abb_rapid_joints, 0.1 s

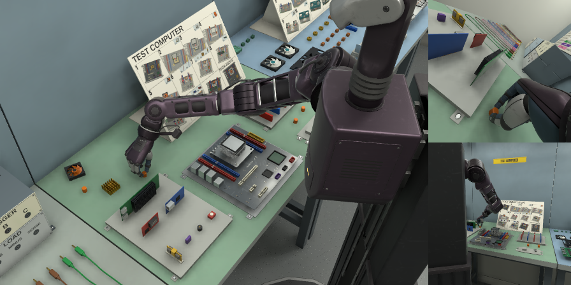R joints 37 30 -31 57 73 -63 -62, 552 -204 12, 0 0 -100, 51 86 0, 3, tips 13 27 104, 14 48 105, 5 37 60, -8 34 53, -17 33 48. Torso joints 796. Base. Camera 248 641 1043, 8 -69 -72, -99 -11 0
MoveAbsJ [36.8,29.8,-31.3,57.4,73.5,-62.9,-62.5], vmax, fine, tool0;
g_MoveTo 3.3;
Set_thumb [12.7,26.7,104.2];
Set_index [13.6,48.3,104.9];
Set_middle [5.2,36.8,59.6];
Set_ring [-8.1,33.9,53.1];
Set_little [-17.3,32.6,48.0];
Set_torso [796.2];
Set_base [0.0,0.0,0.0];

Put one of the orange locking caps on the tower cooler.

MoveAbsJ [31.5,35.7,-29.8,69.6,74.3,-64.7,-57.3], vmax, fine, tool0;
g_MoveTo 0.0;
Set_thumb [13.7,37.1,101.4];
Set_index [15.2,38.3,101.4];
Set_middle [5.2,36.8,56.8];
Set_ring [-8.1,34.0,51.5];
Set_little [-16.8,32.6,46.7];
Set_base [-0.1,0.1,0.0];
